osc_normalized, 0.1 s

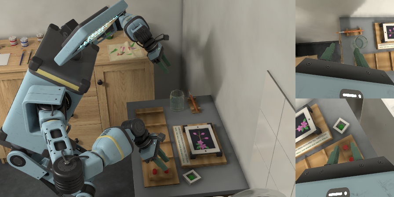R 512 -341 78, 57 -8 -82, -15 -99 -1, 36. L 536 214 184, 55 -10 -83, -17 -99 0, 60. Base. Camera 497 -1400 1160, -3 81 -58, 100 1 -4

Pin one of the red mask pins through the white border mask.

[0.012, 0.001, -0.044, 0.000, 0.000, 0.000, 0.35, 0.000, 0.000, 0.000, 0.000, 0.000, 0.000, -0.10, 0.000, 0.000, 0.000]
